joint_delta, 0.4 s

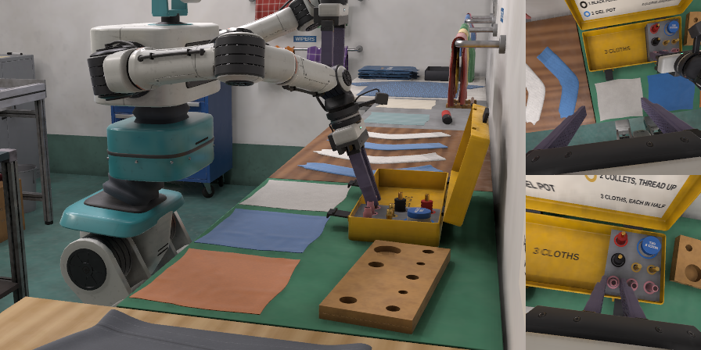R joints 99 21 -106 95 -103 71 -103, 544 -63 858, 34 0 -94, 1 -100 0, 30. L joints 113 35 -79 97 -67 111 -112, 413 155 1092, 0 0 -100, 0 -100 0, 128. Torso joints 303. Base. Camera 740 -1544 1265, -28 93 -23, 96 28 -1

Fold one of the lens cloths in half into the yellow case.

R519504511511517517500500 L521526458527513469525460 B500500500
